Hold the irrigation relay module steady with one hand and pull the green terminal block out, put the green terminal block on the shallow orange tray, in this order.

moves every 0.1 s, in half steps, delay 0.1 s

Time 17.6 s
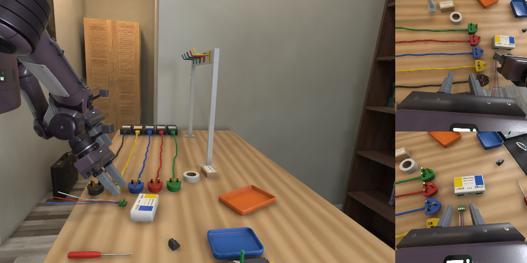C514 R454583400561579500499501400040e432485342 L431565439551586499499500400036e348564495

hold
hold
hold
hold
R504520500
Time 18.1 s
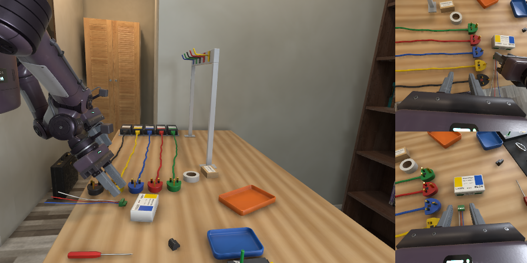C514 R454583400562579499499500400040e433486342 L430565439552586499499500400036e348564495

R509542501e500534494
R505540502e497542488
R501528502
R498514501
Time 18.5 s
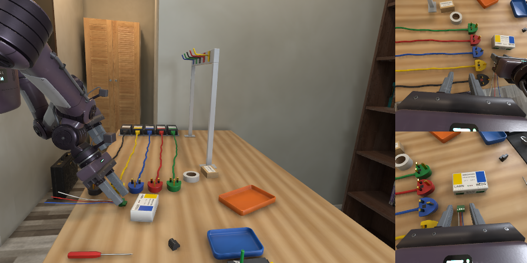C514 R455590400562579499499500400040e432492341 L430565439552586499499500400036e348564495

R496504501
hold
R496498501500500500460
hold
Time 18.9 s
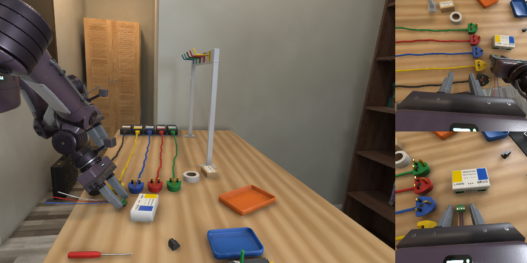C514 R455592400562579499499500400040e432493341 L430565439552586499499500400036e348563496

hold
hold
hold
hold
hold
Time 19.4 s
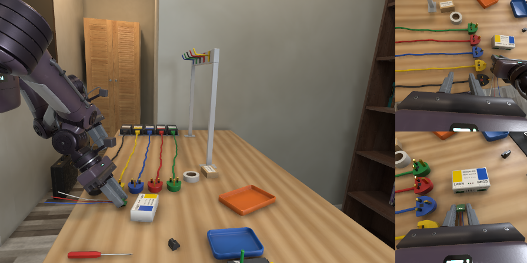C514 R455592400562579499499500400020e432493341 L430565439552586499499500400036e348563496

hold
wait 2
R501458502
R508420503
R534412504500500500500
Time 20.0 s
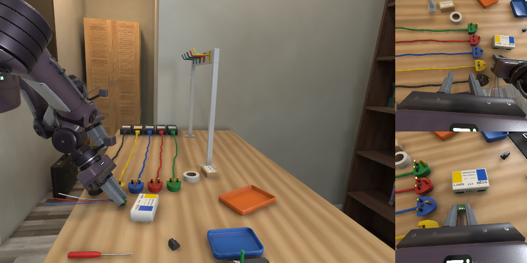C514 R455589400562579500499500400019e432491340 L430565439551586499499500400036e348563496

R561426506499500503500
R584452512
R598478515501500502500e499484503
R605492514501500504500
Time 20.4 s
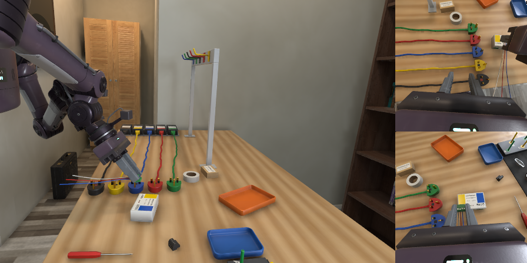C514 R468573402560580499499500400019e430484336 L430565439552586499499500400036e348563496

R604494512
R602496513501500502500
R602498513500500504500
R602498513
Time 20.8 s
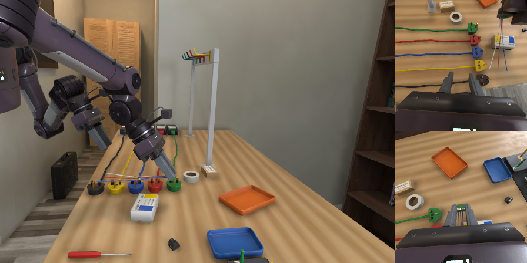C514 R492573404558581499499500400019e431483340 L430565439552586499499500400036e348563496

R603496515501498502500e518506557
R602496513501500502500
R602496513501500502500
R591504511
